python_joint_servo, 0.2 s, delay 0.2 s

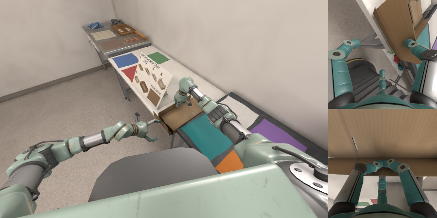R joints 49 19 -39 58 72 -99 -36, 633 -219 840, 16 8 -98, 5 99 9, 0, tips 0 -5 145, 6 3 146, -10 5 145. L joints 46 36 -83 113 -156 49 5, 435 -4 871, 31 -63 -71, 32 -64 70, 109, tips 0 63 147, 54 -31 147, -54 -31 147. Torso joints 472. Base. Head -10 52. Camera 101 -13 1501, 60 -11 -79, -17 -98 0
right.servo_j([0.856, 0.324, -0.685, 1.009, 1.249, -1.733, -0.636])
right.gripper.move(0.000)
right.move_thumb(0.000, -0.005, 0.145)
right.move_index(0.006, 0.003, 0.146)
right.move_middle(-0.010, 0.005, 0.145)
left.servo_j([0.797, 0.626, -1.444, 1.964, -2.722, 0.857, 0.092])
left.gripper.move(0.109)
left.move_thumb(0.000, 0.063, 0.147)
left.move_index(0.054, -0.031, 0.147)
left.move_middle(-0.054, -0.031, 0.147)
torso.move(0.472)
base.move(0.000, 0.000, 0.000)
head.move(-0.175, 0.908)

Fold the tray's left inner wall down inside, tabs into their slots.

right.servo_j([0.855, 0.324, -0.685, 1.009, 1.248, -1.731, -0.636])
right.gripper.move(0.017)
right.move_thumb(0.000, 0.013, 0.133)
right.move_index(-0.018, -0.011, 0.126)
right.move_middle(0.013, -0.008, 0.128)
left.servo_j([0.802, 0.613, -1.443, 1.956, -2.723, 0.865, 0.093])
left.gripper.move(0.071)
left.move_thumb(0.000, 0.043, 0.146)
left.move_index(0.031, -0.018, 0.145)
left.move_middle(-0.030, -0.017, 0.145)
